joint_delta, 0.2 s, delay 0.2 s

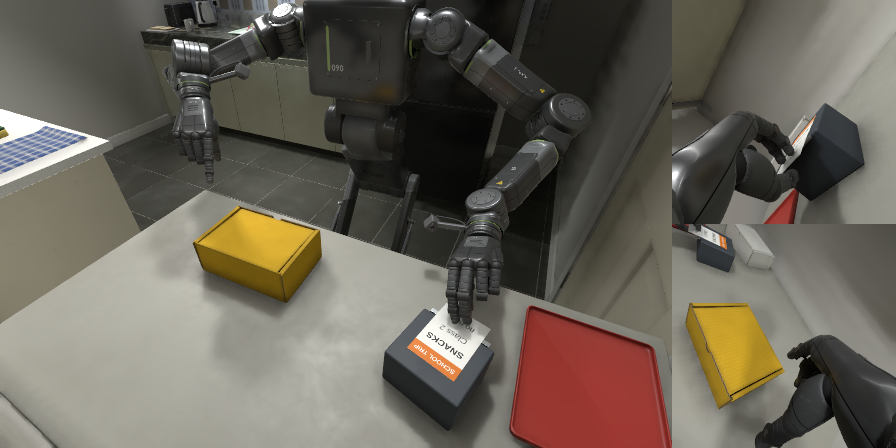R joints 63 44 -54 110 61 -72 22, 500 -130 191, 7 5 -100, 82 57 9, 71, tips 15 -12 123, 15 106 124, 7 44 74, -10 40 66, -22 39 60. L joints 22 62 -42 93 -46 -26 95, 575 419 78, 72 21 -66, -69 22 -69, 15, tips 15 -32 124, 24 -63 125, 6 -59 125, -10 -40 66, -22 -39 60. Torso joints 345. Base. Camera 967 400 537, -70 -36 -62, -44 90 -3

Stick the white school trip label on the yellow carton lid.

R500500500500500500500499t500500500i500500500m500500500r500500500l500500500 L500500500500500500500495t499495501i500499500m500501500r500500500l500500500 B500500500
